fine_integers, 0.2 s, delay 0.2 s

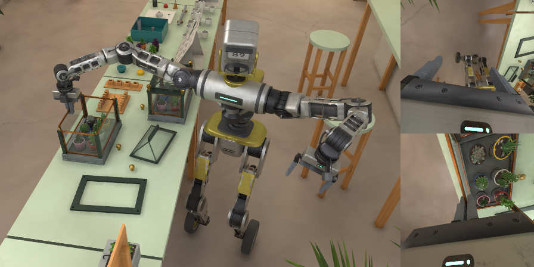R 241 -720 182, 0 1 -100, -26 97 1, 4. L 419 375 382, 0 -26 -97, 0 -97 26, 110. Base. Camera 1348 355 1315, -70 -27 -66, -39 92 4
24133,-72026,18160,-4081,31116,89,369,41924,37465,38231,28814,-17,-4,11000,0,0,0

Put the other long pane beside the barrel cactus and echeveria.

24109,-72038,15935,-4092,31143,76,0,41923,37490,38218,28814,-16,-4,11000,0,-1,2
